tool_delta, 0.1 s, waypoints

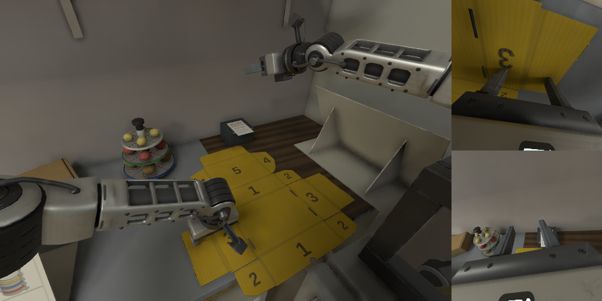R 91 154 622, -55 34 76, 81 0 59, 50. L -41 503 308, -11 97 22, -89 1 -45, 79. Base. Head -25 36. Camera 520, 0 59 81, 100 0 0

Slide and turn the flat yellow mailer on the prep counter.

R500500501500500500500 L500550511499501500502 B500500500 E505496
